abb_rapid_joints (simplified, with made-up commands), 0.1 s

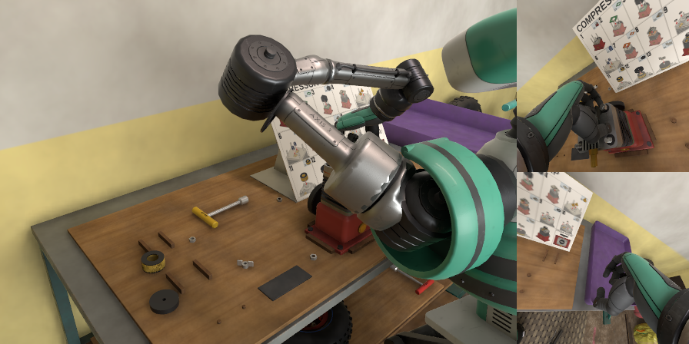R joints 127 90 -74 122 90 -95 37, 416 -342 284, 0 1 -100, 100 -9 0, 12, tips 17 28 107, 18 66 108, 6 43 74, -10 41 66, -21 38 59. L joints 142 38 -101 135 90 -98 118, 387 99 182, 2 1 -100, -89 -45 -3, 7, tips 18 -32 106, 18 -64 109, 7 -44 68, -10 -41 60, -22 -40 54. Torso joints 197. Base. Camera -297 638 578, 81 -37 -46, -41 -91 1
T_ROB_R: MoveAbsJ [126.7,89.7,-74.4,122.3,90.5,-95.0,37.2], v10, fine, tool0;
T_ROB_R: g_MoveTo 11.9;
T_ROB_R: Set_thumb [17.4,27.7,106.5];
T_ROB_R: Set_index [17.6,66.2,108.1];
T_ROB_R: Set_middle [6.3,43.2,73.9];
T_ROB_R: Set_ring [-9.6,40.5,65.8];
T_ROB_R: Set_little [-21.0,38.5,59.2];
T_ROB_L: MoveAbsJ [142.1,37.9,-101.5,134.8,89.6,-97.8,117.8], v10, fine, tool0;
T_ROB_L: g_MoveTo 7.2;
T_ROB_L: Set_thumb [17.7,-31.8,106.0];
T_ROB_L: Set_index [18.1,-63.7,108.6];
T_ROB_L: Set_middle [6.5,-44.2,67.5];
T_ROB_L: Set_ring [-9.8,-41.3,59.7];
T_ROB_L: Set_little [-21.7,-40.5,54.1];
Set_torso [196.8];
Set_base [0.0,0.0,0.0];

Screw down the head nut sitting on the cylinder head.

T_ROB_R: MoveAbsJ [126.7,89.9,-74.4,122.4,90.5,-94.9,37.1], v10, fine, tool0;
T_ROB_R: g_MoveTo 12.1;
T_ROB_R: Set_thumb [16.7,28.1,106.5];
T_ROB_R: Set_middle [6.3,43.2,74.0];
T_ROB_R: Set_ring [-9.7,40.9,65.1];
T_ROB_R: Set_little [-20.7,38.5,59.3];
T_ROB_L: MoveAbsJ [141.8,36.6,-101.3,133.9,89.6,-97.7,118.3], v60, fine, tool0;
T_ROB_L: g_MoveTo 5.3;
T_ROB_L: Set_thumb [17.7,-32.4,106.0];
T_ROB_L: Set_index [18.4,-61.3,107.8];
T_ROB_L: Set_middle [6.5,-44.3,68.4];
T_ROB_L: Set_ring [-9.8,-41.4,60.6];
T_ROB_L: Set_little [-21.7,-40.5,55.0];
Set_base [-0.2,-0.1,0.0];
